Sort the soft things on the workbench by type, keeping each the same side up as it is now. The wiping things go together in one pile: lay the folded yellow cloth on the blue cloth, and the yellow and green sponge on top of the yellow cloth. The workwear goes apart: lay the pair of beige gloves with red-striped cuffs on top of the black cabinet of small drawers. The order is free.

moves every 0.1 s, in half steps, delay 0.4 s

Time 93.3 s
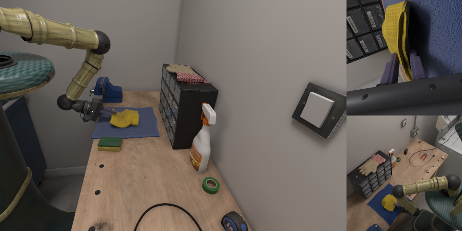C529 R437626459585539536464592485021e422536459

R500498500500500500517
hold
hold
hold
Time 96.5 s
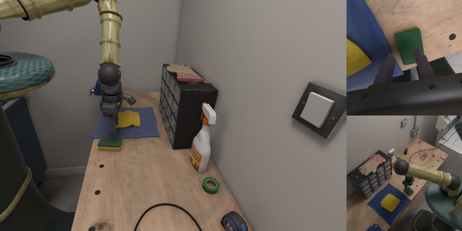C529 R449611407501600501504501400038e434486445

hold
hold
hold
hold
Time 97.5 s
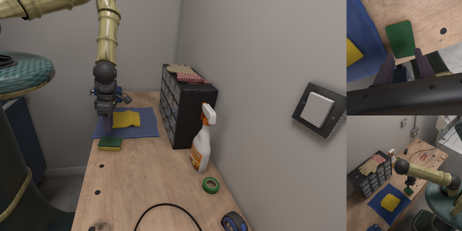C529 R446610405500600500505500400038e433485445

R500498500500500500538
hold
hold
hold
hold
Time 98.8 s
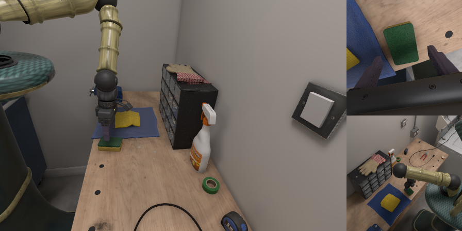C529 R447622405500600500504500400084e435499449

R500522500e501524501
hold
hold
hold
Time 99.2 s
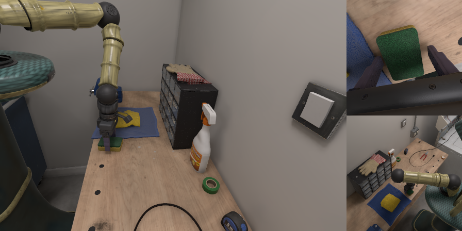C529 R447634406500600500504500400084e436511450

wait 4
R501498499500500500468
hold
hold
hold
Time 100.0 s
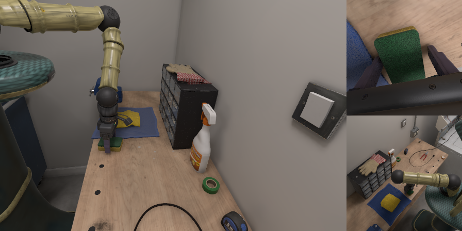C529 R447634406500600500504500400084e436512450

hold
hold
R499490499
R500458500
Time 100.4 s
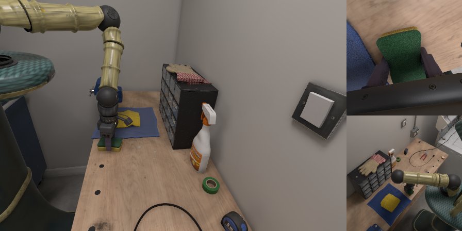C529 R447634405500600500504500400054e437512450

R500428500e494426491
R499416499e490412487
R499424501e489418483
R500456500e493452490
hold
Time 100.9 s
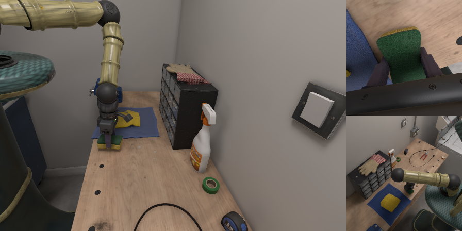C529 R447625405500600500504500400054e436503449

hold
hold
hold
R504500535500496500500
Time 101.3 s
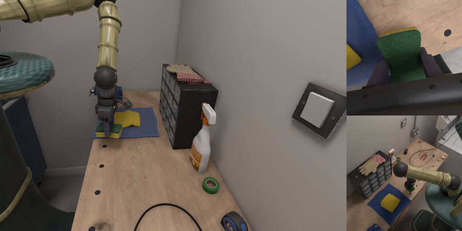C529 R447615405500600500504500400054e434491447

R508500574500492500500
R509500600500490500500e466468514
R507498612500488500500e469470511
R509498615500486500500e475472506
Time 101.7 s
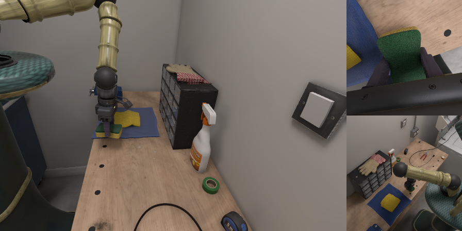C529 R448615410500600500506500400054e434491448

R516500613500486500500e476486510
R516500610501488499500e463504525
R511500599501490499500
R505510579500492500500
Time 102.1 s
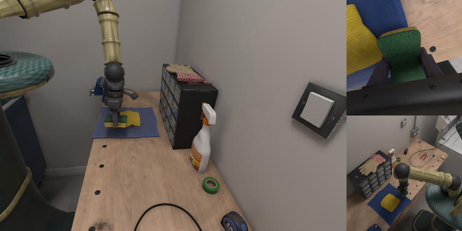C529 R450615435500600500516500401054e427484450

R505520559
R504536541
R501548527
R500544514
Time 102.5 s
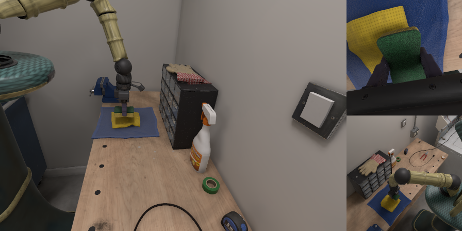C529 R452617455500600500523500403054e417488458

R500532506
R500516500
R500504497
hold
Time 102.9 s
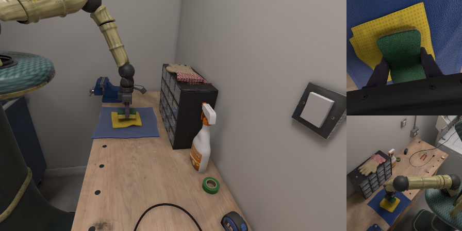C529 R453625460500600500522500403054e415498462

hold
R500500500500500500536
hold
hold
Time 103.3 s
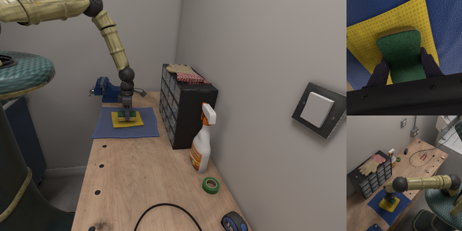C529 R453627460500600500522500403054e416499462

hold
R500494500
R501468499
R500440497
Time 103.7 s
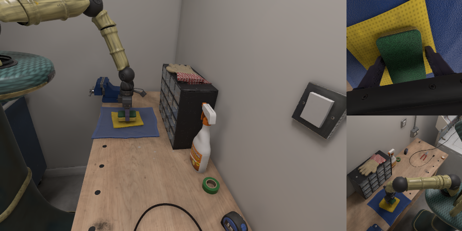C529 R453627460500600500523500403090e416499462

R500422492e483434489
R501412487
R507404476
R509400466
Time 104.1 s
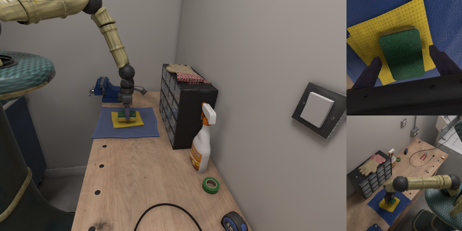C529 R453618460500600500522500403090e414494461

R509408463
R507426468
R506458480
hold
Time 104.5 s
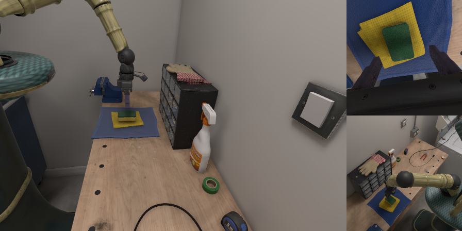C529 R454600455500600500522500403090e410477456

hold
hold
R499500499
hold
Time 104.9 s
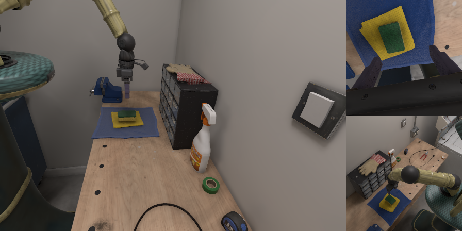C529 R455590450500600500522500403090e407469453

hold
hold
hold
hold
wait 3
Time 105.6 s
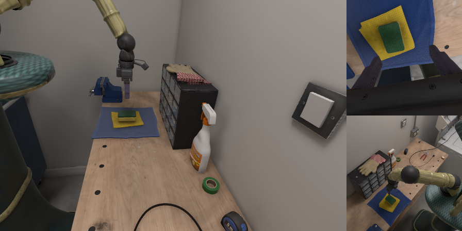C529 R455590450500600500522500403090e407469453

hold
hold
hold
hold
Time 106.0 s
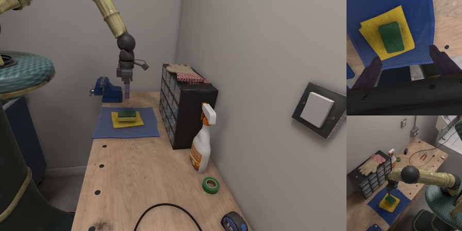C529 R455590450500600500522500403090e407469453

hold
hold
hold
hold
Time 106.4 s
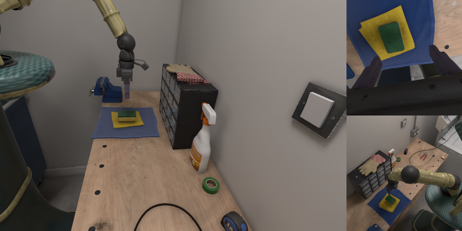C529 R455590450500600500522500403090e407469453

done
